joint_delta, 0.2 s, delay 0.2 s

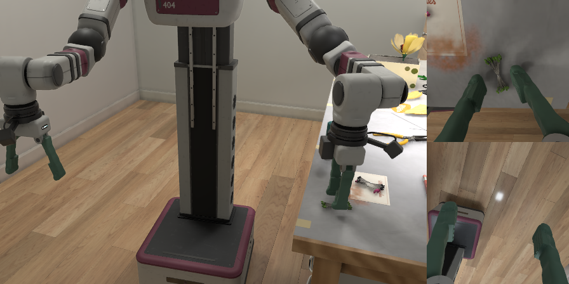R joints 50 4 46 9 -94 11, 562 -212 36, 0 0 -100, 0 -100 0, 100. L joints 38 41 40 -145 87 -100, 499 416 27, 0 0 -100, 99 17 0, 34. Torso joints 721. Camera 1183 323 438, -89 -20 -42, -23 97 0

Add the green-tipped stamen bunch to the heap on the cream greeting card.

R503500492500504500500 L510489454491465484500
